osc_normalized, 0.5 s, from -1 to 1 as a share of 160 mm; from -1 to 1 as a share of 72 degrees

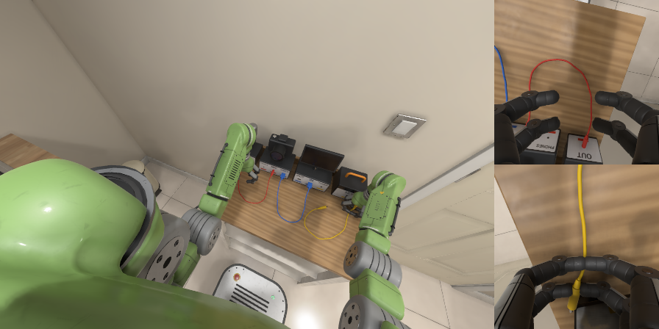R 579 -292 -4, -1 1 -100, 21 98 1, 0, tips 19 5 127, 18 14 127, -18 10 129, -18 -11 129. L 459 216 130, 0 0 -100, -17 98 0, 40, tips 19 28 131, 18 -28 131, -18 -28 131, -18 28 131. Base. Camera 100 31 747, 56 26 -79, 42 -91 0

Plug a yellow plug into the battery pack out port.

[-0.108, 0.044, 0.007, 0.000, 0.000, 0.000, 1.00, 0.000, 0.000, 0.000, 0.000, 0.000, 0.000, 0.000, 0.000, 0.000, 0.000, 0.007, -0.006, 0.001, -0.002, 0.000, 0.000, 0.000, 0.000, 0.36, 0.000, 0.000, 0.000, 0.000, 0.000, 0.000, 0.000, 0.000, 0.000, 0.000, 0.000, 0.000, 0.000, 0.000, 0.000]
